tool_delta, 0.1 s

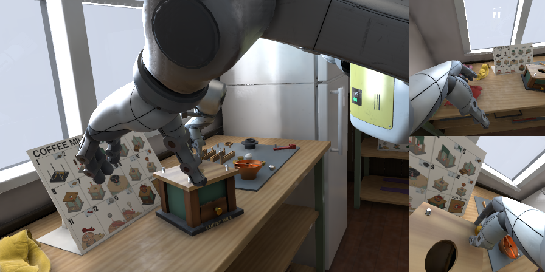R -54 316 1086, 0 100 0, -45 0 89, 18, tips 15 26 134, 16 73 136, 7 47 81, -11 43 71. L -74 131 425, 8 86 51, 94 10 -32, 104, tips 9 10 133, 25 -112 135, 6 -113 135, -11 -113 131. Base. Camera 473, -2 23 97, 100 8 0

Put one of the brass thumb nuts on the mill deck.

R501500500500500500494t500504500i500494500m500500500r500500500 L499500500 B500500500
